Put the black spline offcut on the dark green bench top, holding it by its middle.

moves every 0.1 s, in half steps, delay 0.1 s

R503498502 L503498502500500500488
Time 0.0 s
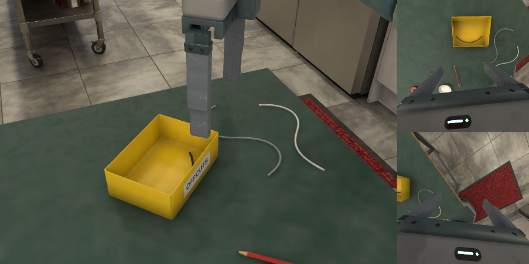C539 R511587498500600500534500594128e570533558 L509585374500600500533500594128e569533315

L501500503500492500500
R503498502 L498504508500480500479
L492508514498468499500
R502500501 L488514519497460501488
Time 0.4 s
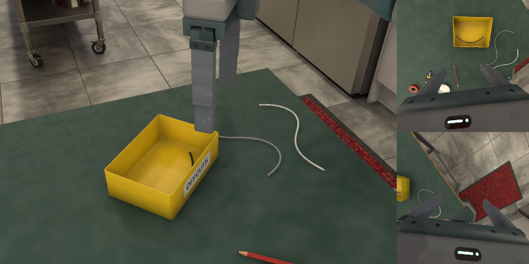C539 R511587498500600500534500594128e570533558 L509586374500600500527500596105e568533315

L483520524497456501500
L478524529497454501489
L475528534498454499500
L471534536498452499488
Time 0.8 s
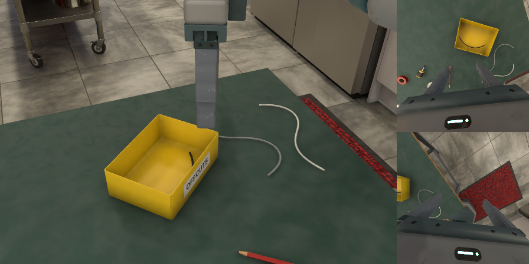C539 R510587498500600500534500594128e570533558 L505589378501600499503501600082e565531318

L469538539498452499500e458498533
L470542538497452501489e457502535
L471542539499452502500e460500534
L472544537499452502488
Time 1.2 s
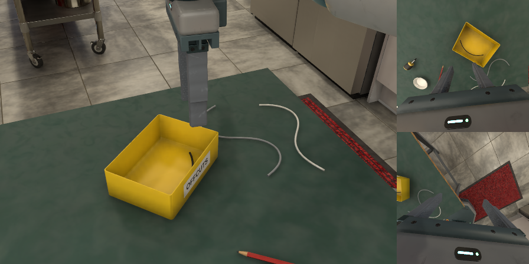C539 R510587498500600500534500594128e570533558 L500596384502600497477503597059e559529324

L475544534499452502500
L477544530497452501489
L481542526498452499500
L485538524498452499488
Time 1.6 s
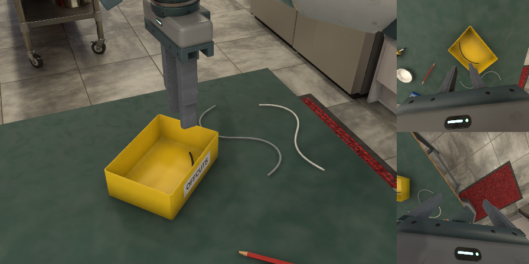C539 R510587498500600500534500594128e570533558 L495604390503600497449505586036e552529331

L488534519499452502500
L492532514499452502489
L496528510499454502500
L499524506498454499500
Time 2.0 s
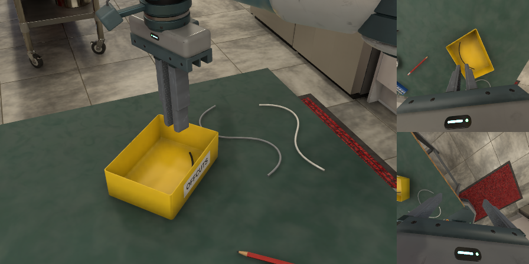C539 R510587498500600500534500594128e570533558 L493609392504600497430505571013e549530333

L501518503498456499500
L501512503498456499500e492522502
L503508502499466502500e493526500
hold
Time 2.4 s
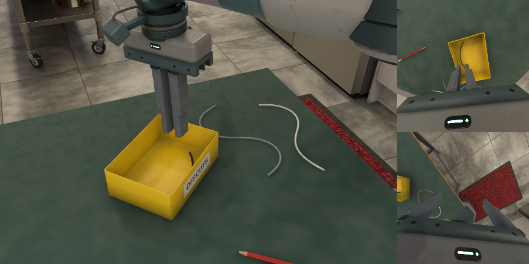C539 R510587498500600500534500594128e570533558 L493612392506600497413506550013e548532334

hold
L502498501500496500500
hold
L502498501500500500500
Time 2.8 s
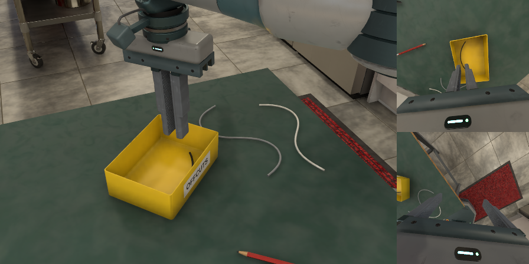C539 R510587498500600500534500594128e570533558 L493613392505600497411506546013e548534333

hold
L503510502500500500500
L503528502500498500500
L504550500
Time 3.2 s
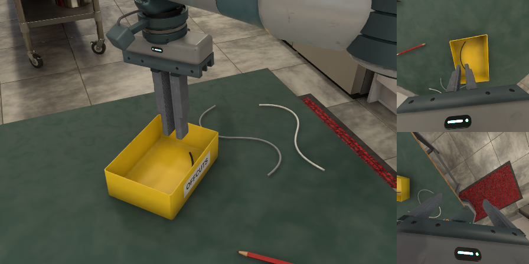C539 R510587498500600500534500594128e570533558 L493613392506600497411506546013e548534333

L506568499
L508576498
L508580498
L510574499e494522501
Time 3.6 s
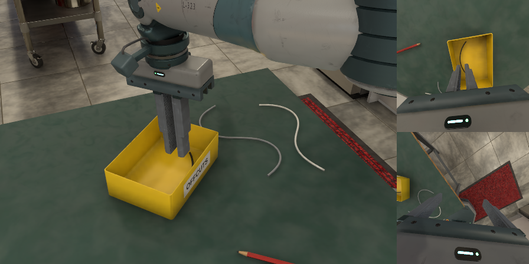C539 R510587498500600500534500594128e570533558 L494624392506600497411507545013e547538333

L510568499
L511556497
L515548495
L515536495
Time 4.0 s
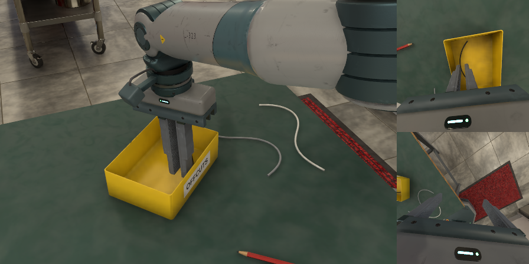C539 R510587498500600500534500594128e570533558 L495635392506600497411507545013e546541334

L512528496
L507516500
L504508500
hold
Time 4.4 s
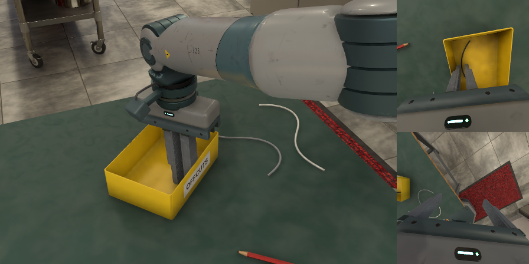C539 R510587498500600500534500594128e570533558 L496640391506600497411506545013e546543333

hold
L503500499500500500487
hold
hold
hold
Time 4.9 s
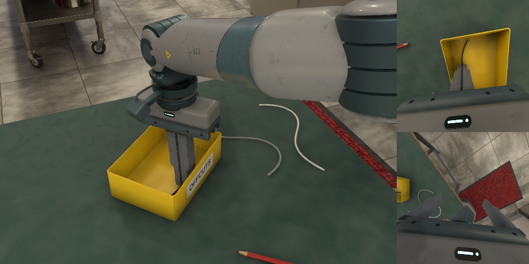C539 R510587498500600500534500594128e570533558 L496640391505600497411506545003e546543333

L502496501
L501480503
L498456503
L496426507
L494402506e508464498
L491390506501500503500
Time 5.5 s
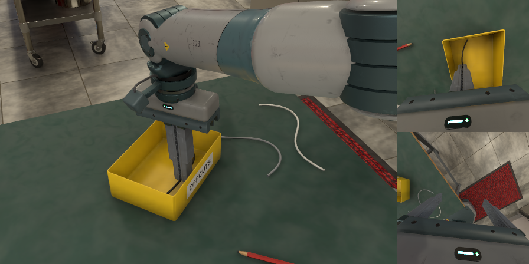C539 R510587498500600500534500594128e570533558 L496635391505600497411506545003e547542332

L491386506
L491396506501500506500
L491408506503500507500
L495430504503500507500
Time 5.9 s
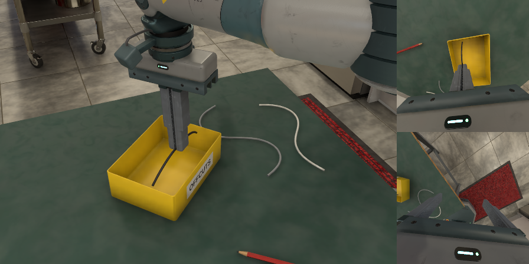C539 R510587498500600500534500594128e570533558 L494617392504600498411504545003e549536332

L497450505503500507500
hold
L501486503
hold
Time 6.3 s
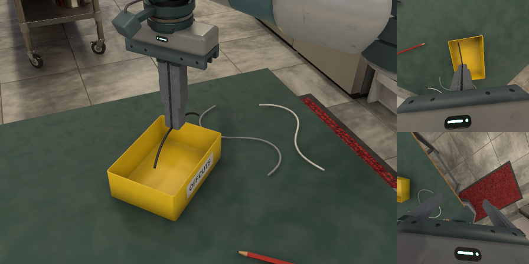C539 R510587498500600500534500594128e570533558 L493608393500600500411500546003e550534330

hold
hold
hold
hold
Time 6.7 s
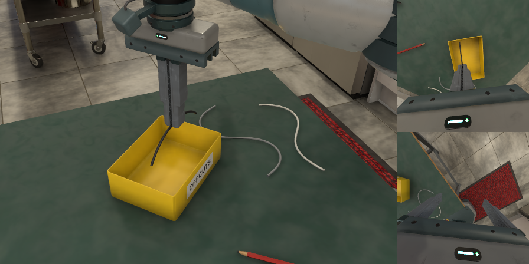C539 R510587498500600500534500594128e570533558 L493608393500600500411500546003e550534330

L503498502
L505496503
hold
hold
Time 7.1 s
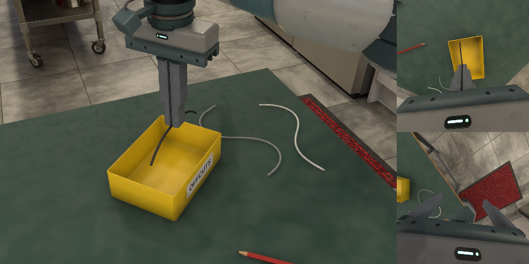C539 R510587498500600500534500594128e570533558 L493608393500600500411500545003e550534330

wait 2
L502498501
hold
L512498496
L528498485e519502481
L550504468e539508460
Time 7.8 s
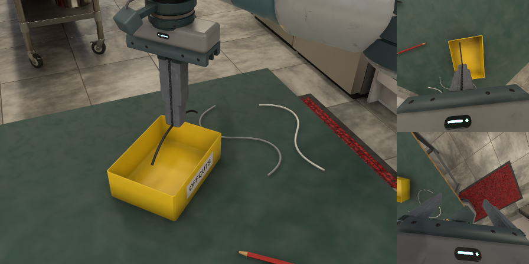C539 R510587498500600500534500594128e570533558 L494607392500600500411500545003e551534330

L573512454e556522443
L585532447
L584554448
L571576457
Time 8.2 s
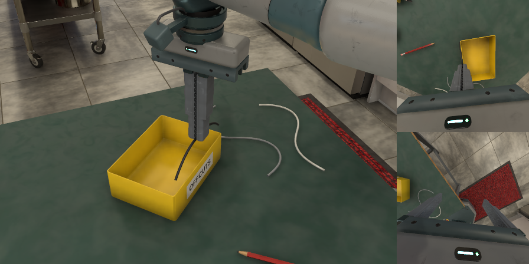C539 R511587498500600500534500594128e570533558 L504610385499600500411499546003e559536322

L556590466
L545592473
L539588479
L535578482
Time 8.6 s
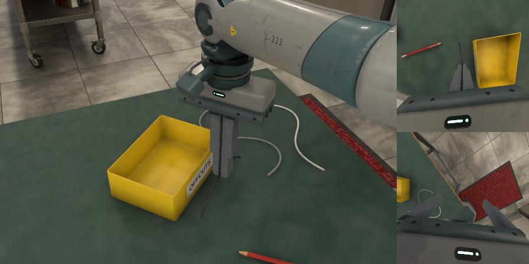C539 R510587498500600500534500594128e570533558 L513624379500600500411500546003e566545315

L533568485
L529556487
L525544490
L522534490
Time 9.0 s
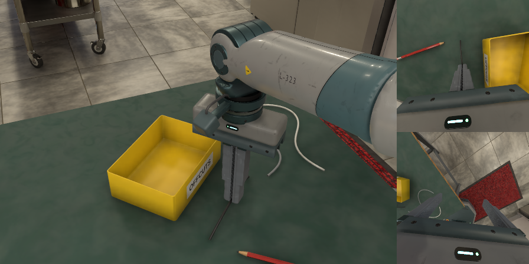C539 R510587498500600500534500594128e570533558 L518636377500600500411500545003e569549312

L518524494
L512516496
hold
hold
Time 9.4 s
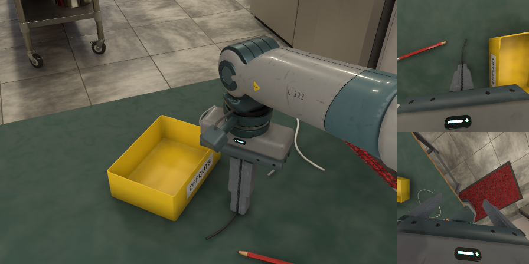C539 R510587498500600500534500594128e570533558 L520640375500600500411500545003e571551311

hold
hold
L502498501500500500532
hold
hold
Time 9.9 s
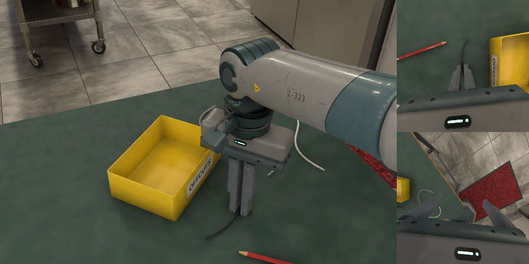C539 R510587498500600500534500594128e570533558 L520640375500600500411500546023e571551311

hold
hold
L503488502
L503474502
L503450502
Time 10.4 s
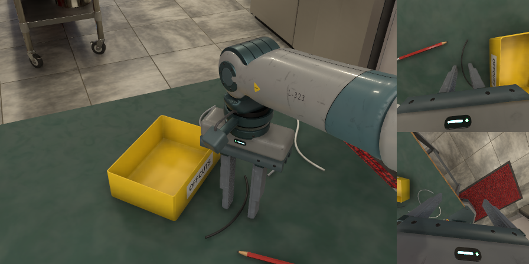C539 R510587498500600500534500594128e570533558 L520639375500600500411500545035e572551311

L502428501
L502406501
L502388501
L502384501
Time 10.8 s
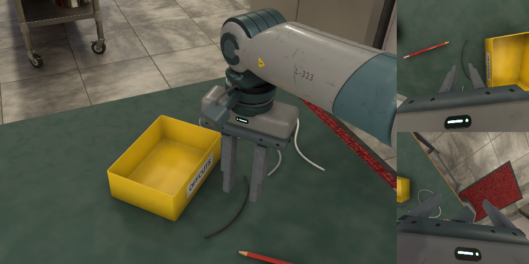C539 R510587498500600500534500594128e570533558 L520628375500600500411500545035e573551310

L502390501
L504410500
L504434500
L504458500
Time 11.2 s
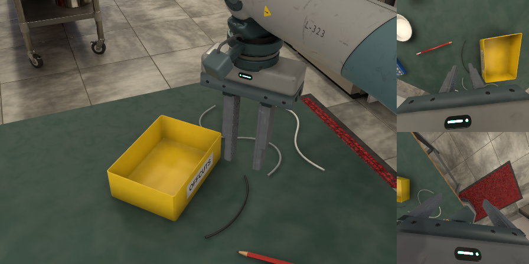C539 R510587498500600500534500594128e570533558 L520611375500600500411500545035e574548310

hold
L502488501
hold
hold
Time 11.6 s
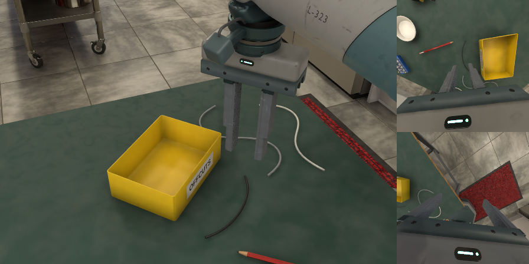C539 R510587498500600500534500594128e570533558 L520608375500600500411500545035e574547310

hold
hold
hold
hold
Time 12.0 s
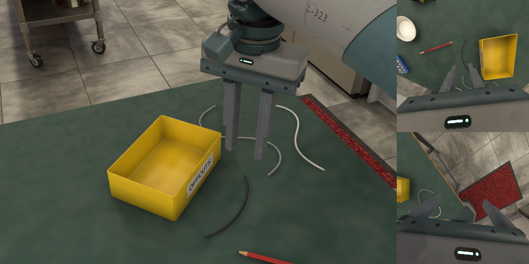C539 R510587498500600500534500594128e570533558 L520607375500600500411500546035e574547310

hold
hold
hold
hold
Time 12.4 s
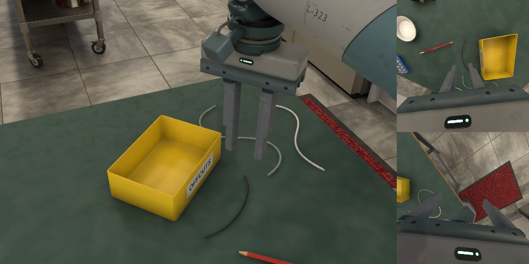C539 R510587498500600500534500594128e570533558 L520607375500600500411500546035e574547310

done
